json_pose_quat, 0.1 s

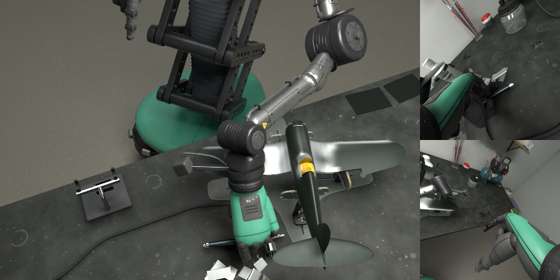R 429 61 279, -3 4 -100, 100 -1 -3, 68, tips 15 -10 124, 16 103 125, 6 44 74, -10 40 66, -22 39 60. L 647 336 0, 1 0 -100, -82 -58 -1, 0, tips 17 -36 105, 19 -55 107, 6 -45 63, -10 -42 56, -22 -42 51. Camera 924 389 748, -52 -22 -83, -39 92 0
{"right": {"position": [0.429, 0.061, 0.279], "rotation": [0.025, -0.710, -0.704, -0.004], "gripper": 0.068, "thumb": [0.015, -0.010, 0.124], "index": [0.016, 0.103, 0.125], "middle": [0.006, 0.044, 0.074], "ring": [-0.010, 0.040, 0.066], "little": [-0.022, 0.039, 0.060]}, "left": {"position": [0.647, 0.336, 0.000], "rotation": [0.002, -0.888, 0.459, -0.002], "gripper": 0.000, "thumb": [0.017, -0.036, 0.105], "index": [0.019, -0.055, 0.107], "middle": [0.006, -0.045, 0.063], "ring": [-0.010, -0.042, 0.056], "little": [-0.022, -0.042, 0.051]}}

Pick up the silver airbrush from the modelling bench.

{"right": {"position": [0.436, 0.060, 0.279], "rotation": [0.093, -0.715, -0.693, -0.017], "gripper": 0.053, "thumb": [0.015, 0.002, 0.124], "index": [0.016, 0.091, 0.125], "middle": [0.006, 0.043, 0.075], "little": [-0.021, 0.039, 0.059]}, "left": {"position": [0.653, 0.326, 0.026], "rotation": [-0.004, -0.885, 0.465, -0.009], "thumb": [0.020, -0.055, 0.094], "index": [0.023, -0.036, 0.094]}}
